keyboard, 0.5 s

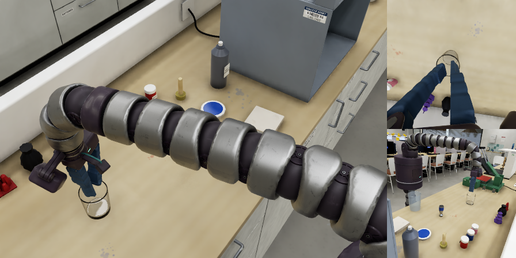R -278 884 636, 3 100 9, -36 9 -93, 16. Camera 1005, 0 72 70, 100 0 0

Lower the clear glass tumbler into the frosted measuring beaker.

> a3 f42 w1
